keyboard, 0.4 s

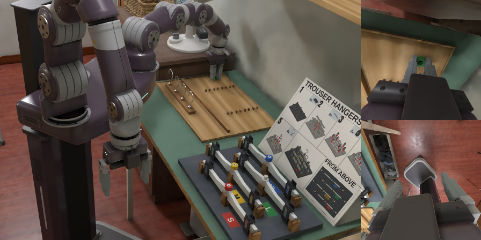R -94 720 840, 0 100 0, -86 0 -52, 94. L 213 907 1830, 0 100 0, 91 0 40, 21. Base. Camera 931, 3 53 85, 100 -6 0

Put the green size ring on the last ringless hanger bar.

L> d5 r46 s41 x21
